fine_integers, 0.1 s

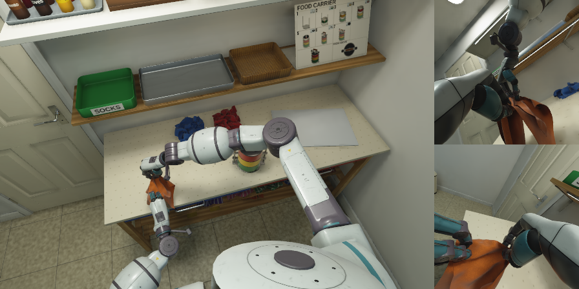R 716 279 951, 4 8 -100, 49 87 9, 0, tips 22 52 150, 31 71 154, 6 69 153. L 604 277 946, 83 13 -54, -54 -8 -84, 0, tips 20 -47 154, 27 -66 156, 6 -63 154. Base. Camera 58 113 2036, 56 -14 -81, -27 -96 -2
71551,27880,95088,7955,30161,1413,0,2225,5246,15035,3092,7069,15381,590,6907,15268,60358,27659,94644,-17150,14740,-8027,0,1998,-4747,15373,2678,-6597,15558,609,-6335,15414,0,0,0

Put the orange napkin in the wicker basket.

72041,27828,97570,7805,30142,1709,0,2453,6942,14327,2964,5593,14778,644,6513,15106,60610,27655,97086,-17408,15130,-7756,0,2487,-7646,14250,2880,-4343,14603,664,-5547,15002,-4,3,2
